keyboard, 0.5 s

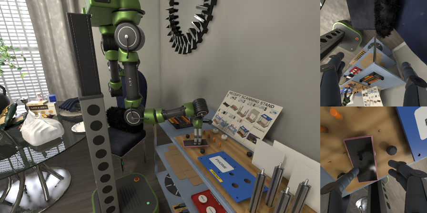R 211 509 819, 1 100 -2, -9 -2 -100, 67, tips 0 -43 146, 12 41 147, -12 42 147. L -351 329 1544, 28 94 -19, 56 0 83, 126, tips 0 75 145, 12 -74 147, -12 -74 147. Base. Camera 582, -1 34 94, 100 2 0

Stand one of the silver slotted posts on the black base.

R> d10 r47 s111 i1 e11 x37 thumb 0 20 -3 index 0 -17 -2 middle 0 -18 -2
